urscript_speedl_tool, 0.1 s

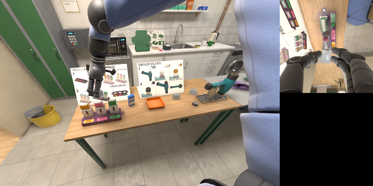R -247 326 420, -31 95 -2, 6 0 -100, 26, tips 0 -25 176, 15 24 178, -15 23 178. Base. Head -8 39. Camera 559, 0 63 78, 100 0 0

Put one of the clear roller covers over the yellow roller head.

speedl(in_tool([-0.192, 0.019, 0.109, -0.13, 0.00, -0.34]), a=5)
rq_move(237)
set_thumb([0.000, 0.000, 0.000])
set_index([0.000, 0.000, 0.000])
set_middle([0.000, 0.000, 0.000])
set_base([0.000, 0.000, 0.00])
set_head([0.00, 0.00])
